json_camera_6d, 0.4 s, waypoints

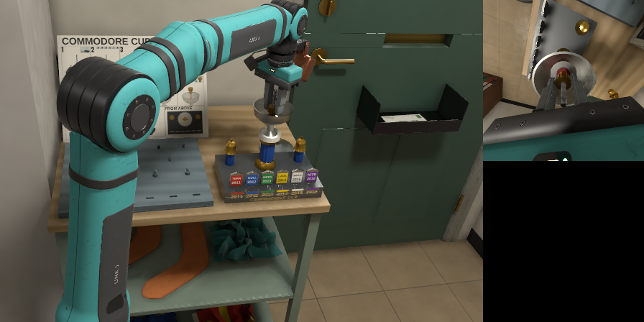R 81 -137 1260, -8 82 57, -71 -45 54, 27. Camera 1590, 8 -82 -57
{"arm": {"position": [0.081, -0.137, 1.260], "rotation": [-0.699, 0.356, -0.620, -0.710, -0.447, 0.544], "gripper": 0.027}}

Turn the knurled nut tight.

{"arm": {"position": [0.080, -0.136, 1.260], "rotation": [-0.973, -0.189, 0.129, 0.213, -0.539, 0.815], "gripper": 0.021}}
